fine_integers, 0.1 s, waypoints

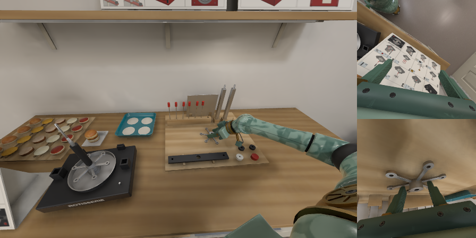R 507 -401 929, 60 29 -74, -43 90 0, 50. L 450 601 1245, 0 0 -100, -1 100 0, 110. Base. Head -23 39. Camera 131 -33 1429, 72 -30 -63, -38 -92 0
50684,-40095,92892,-5335,23591,2082,4981,44958,60085,124520,131,-31401,-71,11000,0,0,0,-3935,6773

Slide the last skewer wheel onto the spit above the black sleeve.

50693,-40090,92935,-5478,23588,2072,38,44941,60096,124427,14,-31415,5,11000,64,64,8,-3852,6790
